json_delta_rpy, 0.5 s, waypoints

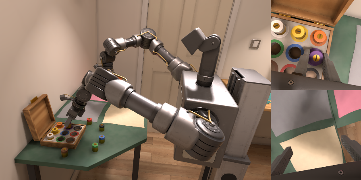R 570 -304 150, 0 0 -100, 0 -100 0, 110. L 683 -5 57, 47 6 -88, 12 -99 0, 28. Base. Camera 204 772 642, 15 -90 -40, -98 -19 7

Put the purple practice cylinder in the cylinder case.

{"right": {"position": {"x": -0.2, "y": 0.1, "z": 0.2}}, "left": {"position": {"x": -0.3, "y": -0.6, "z": -10.9}, "grip": 0.00}}
